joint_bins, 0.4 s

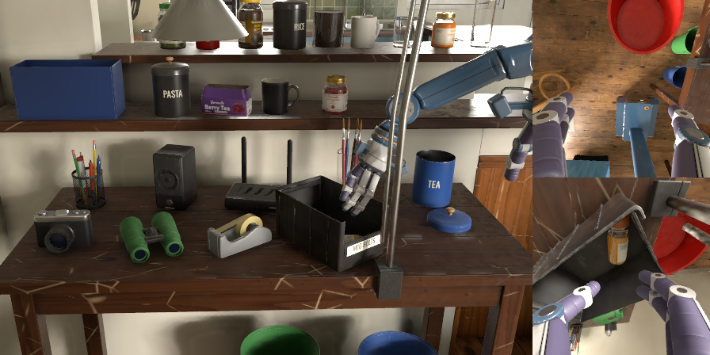R joints 106 6 43 13 -36 -108, 813 -256 134, 47 12 -88, -7 99 9, 52, tips 0 -38 145, 12 33 151, -12 29 149. L joints 135 0 52 0 -82 90, 662 225 360, 0 0 -100, 0 -100 0, 126, tips 0 75 145, 12 -74 147, -12 -74 147. Torso joints 665. Camera 1039 875 642, -3 -93 -37, -100 3 0

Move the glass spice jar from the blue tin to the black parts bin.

180 138 192 120 140 122 93 128 128 128 128 123 126 128 125 127 127 128 127 128 128 128 255 128 128 128 128 128 128 128 128 128 128
